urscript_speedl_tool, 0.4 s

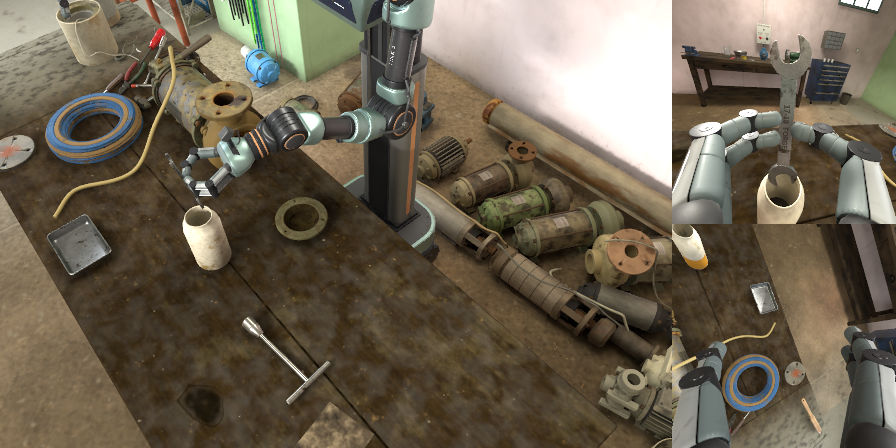R -681 600 1074, -20 81 -55, -85 -42 -31, 126, tips 0 -75 146, 12 74 147, -12 74 147. L -350 818 757, -88 14 -45, -47 -7 88, 9, tips 0 15 130, 12 -11 131, -12 -11 131. Camera 1106, -4 79 61, 100 5 0

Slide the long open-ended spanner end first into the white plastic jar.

speedl(in_tool([0.000, 0.000, 0.000, 0.00, 0.00, 0.00]), a=5) # right
rq_move(0) # right
set_thumb([0.000, 0.000, 0.000]) # right
set_index([0.000, 0.000, 0.000]) # right
set_middle([0.000, 0.000, 0.000]) # right
speedl(in_tool([-0.013, 0.025, 0.020, 0.03, 0.15, 0.15]), a=5) # left
rq_move(255) # left
set_thumb([0.000, 0.000, 0.000]) # left
set_index([0.000, 0.000, 0.000]) # left
set_middle([0.000, 0.000, 0.000]) # left
